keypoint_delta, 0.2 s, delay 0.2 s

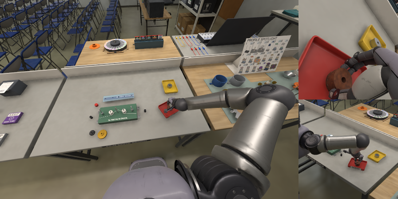R 149 625 373, 0 100 -1, -13 1 99, 34, tips 13 13 105, 20 60 106, 5 60 105, -8 36 47. Base. Head -8 55. Camera 1451, 0 82 57, 100 0 0

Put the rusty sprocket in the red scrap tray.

R500500500501501493499501507t500496500i500505500m500504500r500500500 E500499
